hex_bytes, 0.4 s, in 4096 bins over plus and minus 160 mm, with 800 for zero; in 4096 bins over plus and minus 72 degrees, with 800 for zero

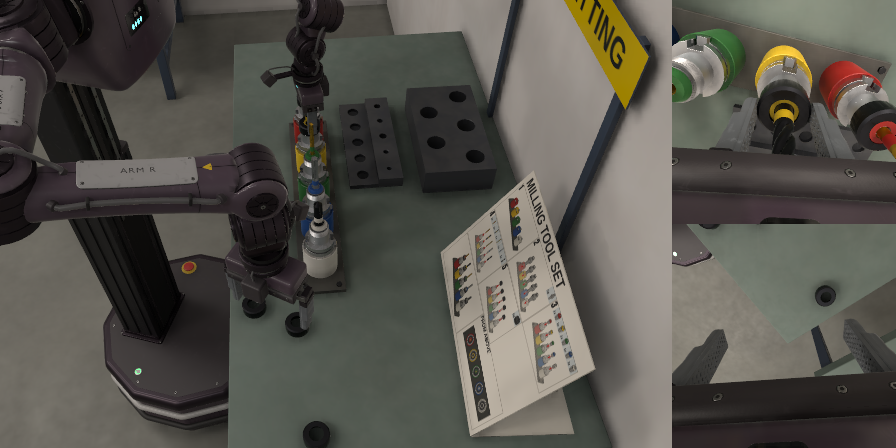R -107 863 540, -1 100 0, 90 1 -44, 110. L -69 1010 1131, 0 100 0, -23 0 97, 49. Base. Camera 1174, -1 78 63, 100 1 0

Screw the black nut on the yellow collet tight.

7FC8018018008008000007FF7FC8047FF7FFD0BA70800800800
